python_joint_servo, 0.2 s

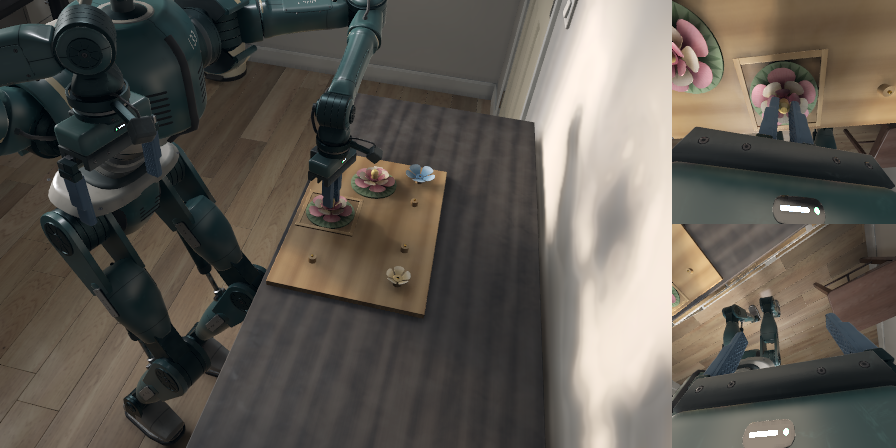R joints -2 120 36 120 -47 99 -136, 292 -297 332, 0 0 -100, 0 -100 0, 110. L joints 99 41 -111 120 -92 73 -105, 378 143 54, 2 0 -100, -4 -100 0, 15. Torso joints 340. Base. Camera 814 -706 832, -33 67 -67, 87 49 5
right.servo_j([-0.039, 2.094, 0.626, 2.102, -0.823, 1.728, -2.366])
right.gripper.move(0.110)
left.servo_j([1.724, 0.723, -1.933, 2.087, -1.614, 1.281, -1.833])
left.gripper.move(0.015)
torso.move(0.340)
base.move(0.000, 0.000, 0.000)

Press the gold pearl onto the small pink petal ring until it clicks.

right.servo_j([-0.044, 2.101, 0.628, 2.095, -0.821, 1.728, -2.369])
left.servo_j([1.711, 0.720, -1.942, 2.081, -1.622, 1.272, -1.834])
left.gripper.move(0.000)
torso.move(0.339)
